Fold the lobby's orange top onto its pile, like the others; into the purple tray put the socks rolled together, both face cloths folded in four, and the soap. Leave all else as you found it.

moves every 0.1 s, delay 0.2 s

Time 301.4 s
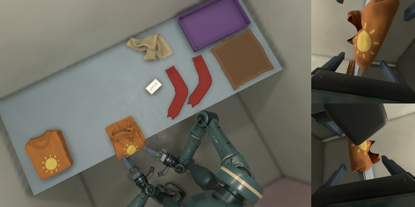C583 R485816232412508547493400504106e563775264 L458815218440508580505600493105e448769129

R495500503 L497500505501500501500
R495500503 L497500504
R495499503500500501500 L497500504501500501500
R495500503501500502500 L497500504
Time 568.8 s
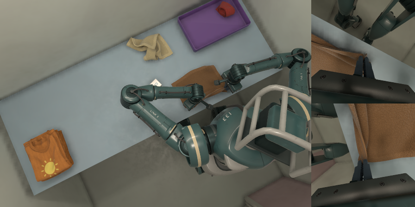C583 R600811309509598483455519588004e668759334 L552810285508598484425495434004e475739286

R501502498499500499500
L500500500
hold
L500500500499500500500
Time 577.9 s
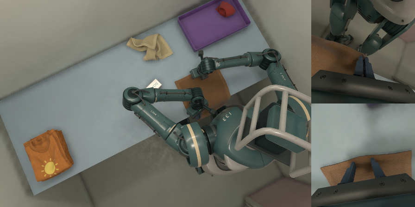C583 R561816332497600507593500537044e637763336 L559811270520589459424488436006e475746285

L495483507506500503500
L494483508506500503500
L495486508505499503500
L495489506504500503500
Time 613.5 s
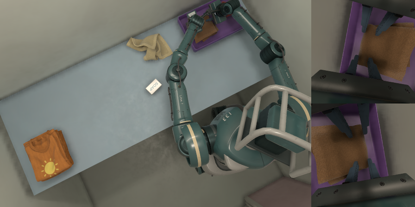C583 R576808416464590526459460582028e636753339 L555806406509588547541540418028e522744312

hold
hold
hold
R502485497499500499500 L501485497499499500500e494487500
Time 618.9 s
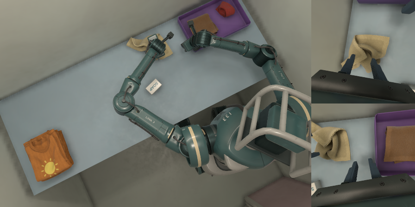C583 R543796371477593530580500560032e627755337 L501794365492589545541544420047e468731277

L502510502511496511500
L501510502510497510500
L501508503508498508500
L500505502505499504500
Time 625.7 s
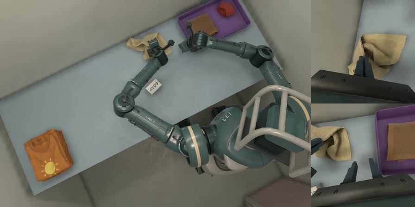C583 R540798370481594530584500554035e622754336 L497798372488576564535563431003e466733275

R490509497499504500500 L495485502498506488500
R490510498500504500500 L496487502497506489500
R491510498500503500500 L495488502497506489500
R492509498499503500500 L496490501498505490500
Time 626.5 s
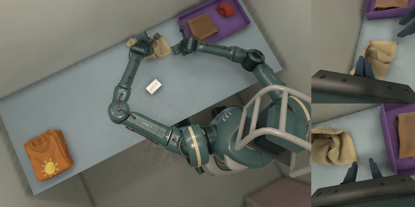C583 R532805368484594530589500546035e612756331 L493788373522578559540548422003e463732269

R500500500 L500500500
hold
R499500499
R492501498
R485503497499500499500
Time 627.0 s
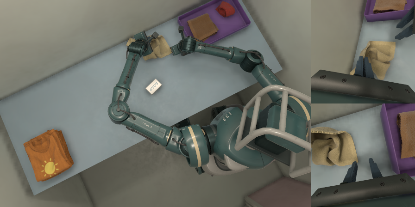C583 R532806368484594531589500545035e612756331 L492787373524578558540547421003e463732269

R479506496498500498500
R477510495498499499500
R481513496498499499500
R487514497
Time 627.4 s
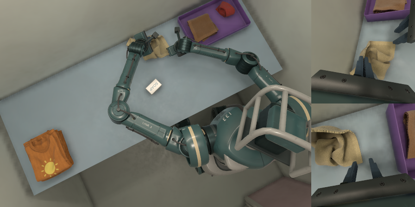C583 R525808367486595529589500545035e602755326 L492787373524578558540547421003e463732269

R492513498
R495512499
R498507500
hold
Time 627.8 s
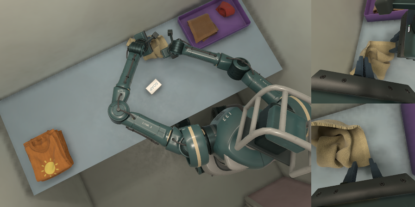C583 R520813366487595527589500545035e595755320 L492787373524578558540547421003e463732269

R501500500500500500497
hold
hold
hold
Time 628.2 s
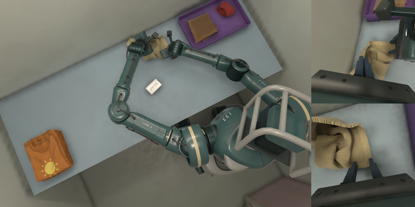C583 R519815366486595528589500545032e595755320 L492787373524578558540547421003e463732269

hold
R500501501
R499502501
R499503501
hold
R500503500
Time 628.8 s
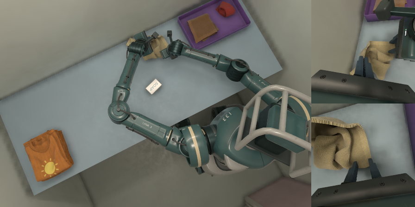C583 R519815366486595528589500545032e594755320 L492787373524578558540547421003e463732269

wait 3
R500503500500500500497
hold
hold
R500503501500501500497
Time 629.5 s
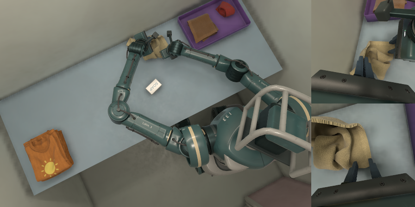C583 R519815366486595528589500545029e594755320 L493787373524578558540547421003e463732269

hold
R501503501500500500497
hold
R501504500499500500497
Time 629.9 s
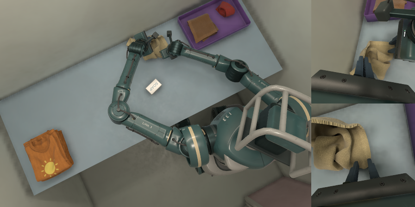C583 R519815366486595528589500545024e594755320 L492787373524578558540547421003e463732269

hold
R500503500500500500497
hold
R501504501500500499497
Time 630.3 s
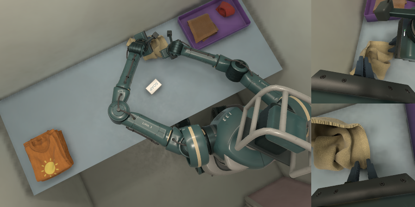C583 R519815366486595528589500545018e594755320 L493787373524578558540547421003e463732269

hold
R500504500500500500497
R500503500
R501503500500500500497
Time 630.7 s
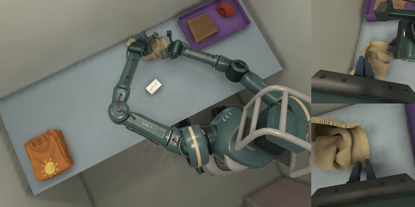C583 R519815366486595528589500545013e594755319 L492787373524578558540547421003e463732269

R501504500
R501504501499500499497
hold
R501504500500500500500
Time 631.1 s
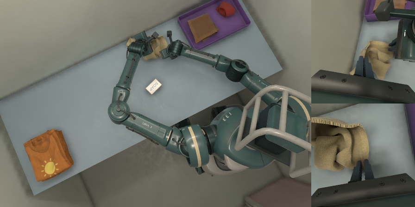C583 R519815366486595528589500545006e594755319 L493787373524578558540547421003e463732269

R501503500
hold
R500504500
hold
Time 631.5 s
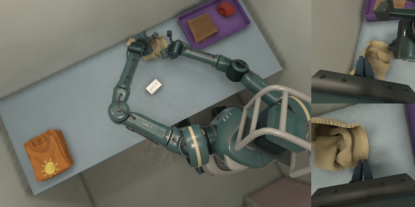C583 R519815366486595528589500545006e594755320 L493787373524578558540547421003e463732269

hold
hold
R501503500
hold
hold
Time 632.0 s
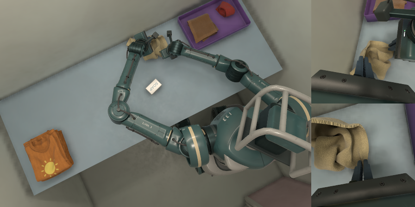C583 R519815366486595528589500545006e594755320 L493787373524578558540547421003e463732269

R500504500
hold
hold
R503499501500497499490 L500496499
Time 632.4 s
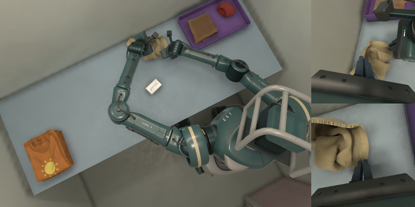C583 R519815366486595528589500545006e594755319 L493787373524578558540547421003e463732269

R505494501501494498500 L501491498500500501500
R508487501502491497500 L502486496
R509481500503489497500 L503483495501500501500
R510479500503488497500 L503481494
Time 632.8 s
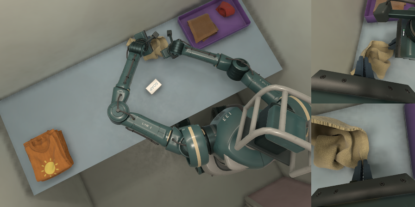C583 R521812366486595528585497552005e597755322 L493784372523578558540547421003e463731268

R510479500503487496500 L503482494
R510479501503487496500 L503482494501500500500
R511480501503487496500 L504482493501500501500
R511480501503487497500 L504483493
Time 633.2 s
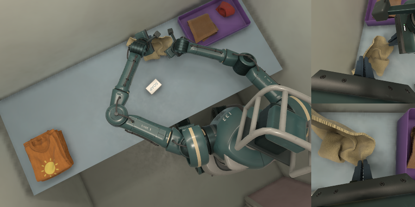C583 R525803366486595529573490567004e604753328 L494776370522577560540549422003e462728265

R511479501504487497500 L505483493
R512480501504488497500 L506484493501501500500
R512480501504488497500 L506484493e498492492
R512480501504488497500e515488510 L507485492
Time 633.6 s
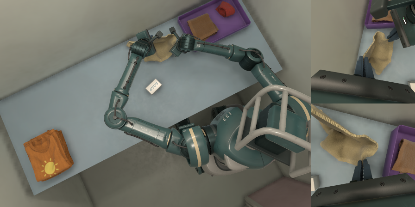C583 R530794366484594532559483579004e611750333 L496768367522576561539550423003e461726262

R512480501505487497500 L509484492500500500500
R512480500505487497500 L510484492
R512480500504488497500 L510485492500500501500
R513480501504488497500 L509485492501500501500
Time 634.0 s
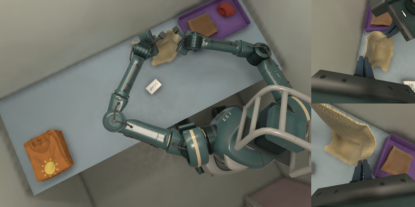C583 R535786367482592535542475587004e618746337 L500761363522576561539551423003e460723260

R514479501504487497500 L510486491
R514479501504487497500 L511485491
R514479501505488497500 L511485492
R514479501505488497500 L510486491501500500500
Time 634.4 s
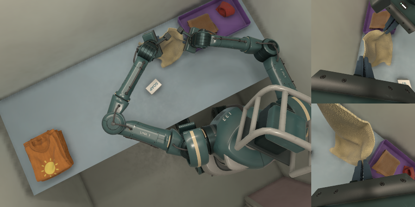C583 R541777367479591536524469592004e625741339 L504755359521576562538552424003e460721258

R515478500504488497500 L510487490
R516476501505488497500 L510487490
R516477501505488496500 L510487491
R517476501505488496500 L510487490500500501500
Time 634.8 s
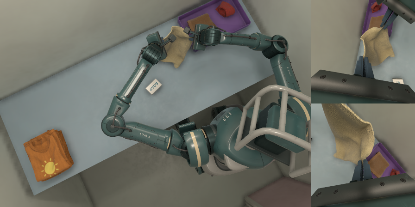C583 R548767367476589539506462592004e632737341 L509749355521575563538553424003e460719256

R518474501505488497500 L510488489
R520473501505488497500 L510488488e500492495
R520473501505488496500 L510488488501500500500
R521472501506488496500 L510488488
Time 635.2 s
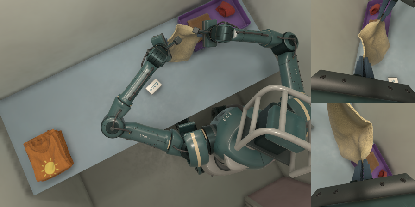C583 R555756367473587540487455588004e641732342 L513743350520575563538553424003e460717255

R521472500506488496500e520485499 L510489488
R520473501505489497500e520484498 L509490489
R518476501504491497500 L509491490
R515481501503493498500 L507494492
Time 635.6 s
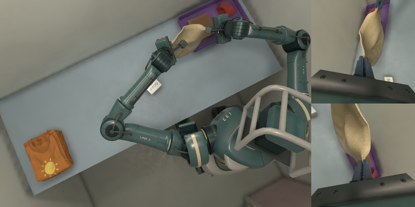C583 R564743367470585543470449581004e649725342 L517739345520574564538554425003e460715253

R511486501503495498500 L505496494
R505493500502497499500
L500499499
hold
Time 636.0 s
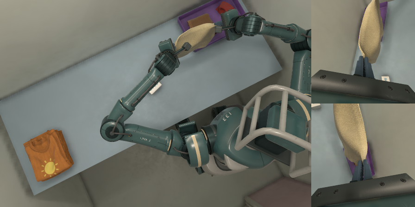C583 R569737367469585543462447576004e653722341 L520737342520575564538554425003e460714253

hold
hold
hold
hold
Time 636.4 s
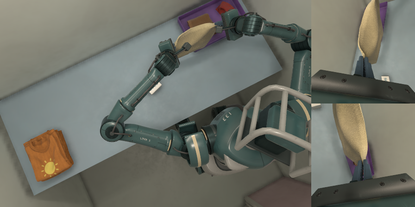C583 R569737367469584543462447576004e653722341 L520736342520575564538554425003e460714253

hold
hold
hold
hold
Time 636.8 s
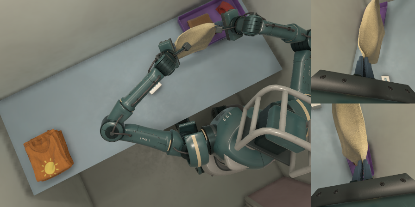C583 R569737367469585543462447576004e653722341 L520736342520575564538554425003e460714253

hold
hold
hold
hold
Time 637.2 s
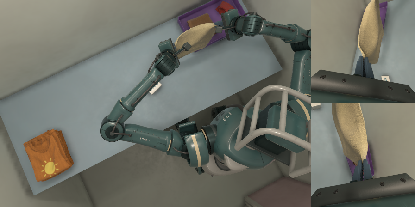C583 R569737367469585543462447576004e653722341 L520736342520575564538554425003e460714253

hold
hold
hold
hold
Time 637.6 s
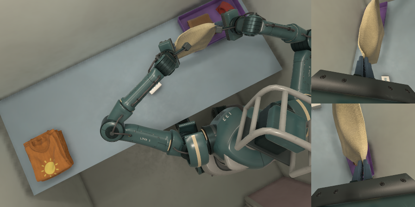C583 R569737367469585543462447576004e653722341 L520736342520575564538554425003e460714253

hold
hold
hold
hold
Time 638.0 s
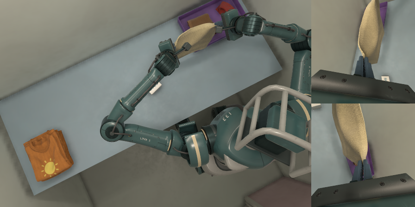C583 R569737367469585543462447576004e653722341 L520736342520575564538554425003e460714253

hold
hold
hold
R504506495501500498500 L502506493500501501500
R508513489502502496500 L504513486499501502500
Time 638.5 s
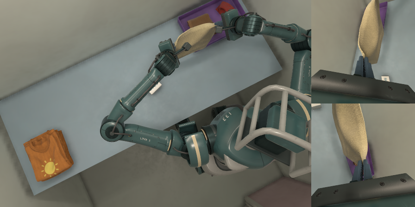C583 R569737367469585543462447576004e653722341 L520736342520575564538554425003e460714253

R510521487501503495500 L504523483497502502500
R510528487500502495500 L503531484495503503500
R509533489498501496500 L503534485493504504500
R508533489497501497500 L506533484492504505500
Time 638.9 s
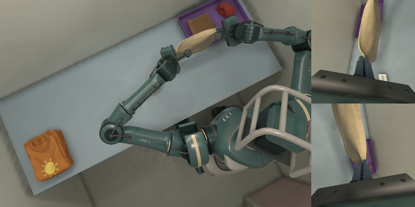C583 R573746362476586546461448576004e656725341 L521746336519577560534552422003e459717250

R510530482495500497500 L510530479491505505500e501499504
R513526475494500496500 L513527474489506505500
R514525474493500496500 L513526473489506505500
R513527476491500496500 L512528475489505505500
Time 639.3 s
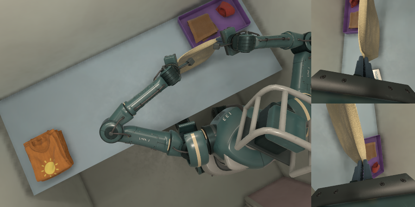C583 R577759355480589540460455580004e659731341 L525759327517586548524544413003e459718252

R513528477491500495500 L511528476488505504500
R513528477491500495500 L511527477488506504500
R512528476490499495500 L511527477489507503500
R512528477490500495500 L511527478489507502500
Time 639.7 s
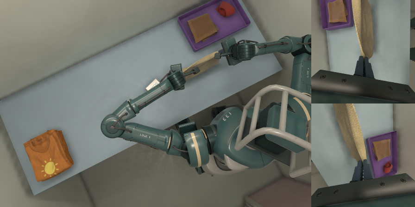C583 R583771344486595528457468585004e661737340 L530771317515594531514530405003e460719257

R512529477489500494500 L511527478489507502500e505501515
R512529477489500494500e505511498 L511527478489508502500
R512529477489500494500e503513497 L511526478489508502500
R512528477489500494500e504515497 L510525478489507502500
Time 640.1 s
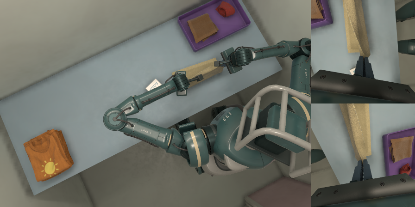C583 R588783334493599513455486588004e663743339 L535783307514598515502514401003e462720263

R513527475489500494500 L510525477489507502500
R513526475489500494500 L511525476489507501500
R514525475489500494500 L512524475490507500500
R514524474489500494500 L513524474490507499500
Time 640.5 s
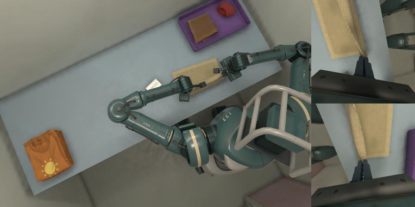C583 R593795323502600497455504589004e665750338 L540794297513599497492498400003e465724271

R514523473489500494500 L513523473490506498500
R514523473489500494500 L513523472490506497500
R514520475490500495500 L513521473490506497500
R513517477491500495500 L512518475491505498500e509511514
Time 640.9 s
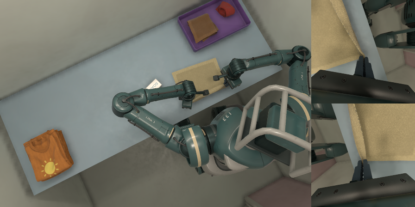C583 R599806311510597480456522587004e666757335 L546805286514597481482484403003e468731277

R510513482493500496500 L509514480493504499500e509509512
R507509487495500497500 L506510486495503500500
R504505494 L503505493
L500502498
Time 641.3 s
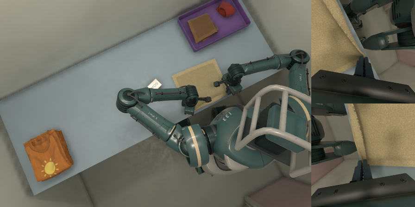C583 R603812303515594470458534584004e668761333 L550811277515594470475474407003e471736282

L499500500500500500500
R500499501 L499500500
R500499501500500500540 L499500500500500500540
R501498498499499499500 L500499497499500500540
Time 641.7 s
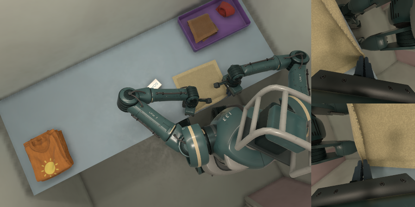C583 R604812302515594469458535584004e668762333 L550811277515594470475474407003e471736282

R502498496 L501498495498500499535
R503497495499500499500 L501497495498500499500
R503497494498500499500 L501497495498500499500
R503497494498500499500 L501497495498499499500
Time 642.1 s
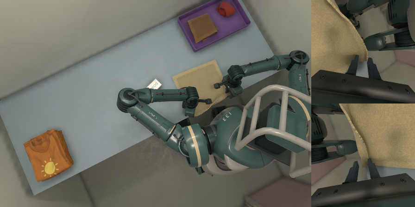C583 R604811301517593468458536583037e668761333 L551811275516593468474472407036e471736282

R502498494498500499500 L501498494498499498500
R501499496 L501498496498500499500
hold
hold
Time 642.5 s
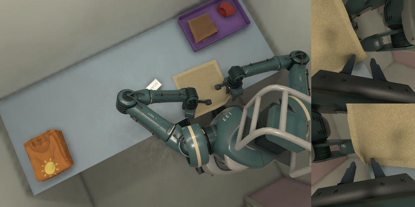C583 R605810298518592465458539582044e668762333 L551810272518592465475470408044e470736281

hold
hold
hold
hold
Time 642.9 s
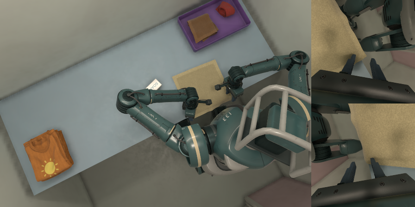C583 R605810298518592465458539582044e668762333 L551810272518592465474470408044e470736281

hold
hold
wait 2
R501487501503503500500 L501495500501501500500
R502475501505506500500 L502489500502503499500
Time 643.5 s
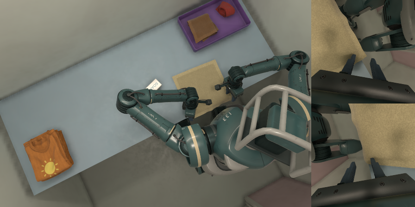C583 R605810298518592465458539582044e668762333 L551810273518592465474470408044e470736281

R500475502507510501500 L503484500503505499500
R498483504507513501500 L503484501503506499500
R494489507507515501500 L503489502503506499500
R491494510507515500500 L502495502503506499500
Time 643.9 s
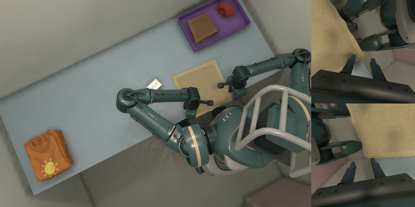C583 R605801299513595472470530590044e670757334 L552804273516593467468474409044e471733282

R487496514506515500500 L502498502502507498500
R484496517506515501500 L503499501502507498500
R482497519506515501500 L503499501502507499500
R481497521507516501500 L502499501502507499500
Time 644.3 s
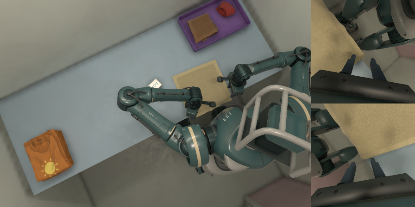C583 R600799305507598480492521597044e667755335 L553802273516594469459478412044e472732283

R479498522507516501500 L502499502502506498500
R478498523507515501500 L502499502502506498500
R479499522506515501500e484494505 L502499502502507499500
R479499521506515501500 L502500502502507499500
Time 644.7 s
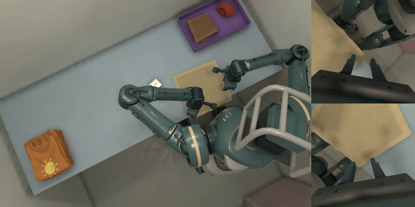C583 R591798315502599489515511598044e662754337 L554802274515595471450482416044e473732285

R480499519507515501500 L502500502502507498500
R481499517506515501500 L502499502502507498500
R482500515504516501500 L502499502502506499500e503497504
R483502514503516501500 L502500502502506499500
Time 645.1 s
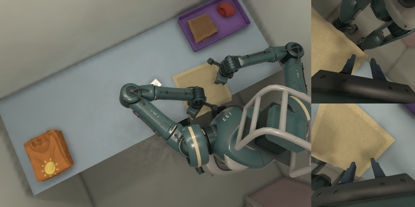C583 R583797323500600498537502593044e655752339 L555802275514595472440486421044e475732286

R484504512502516501500 L502500502502507498500
R483506511501516501500 L502500502502507498500
R483507511501517502500 L502500503502507499500
R482508510501517502500 L501500503502507499500
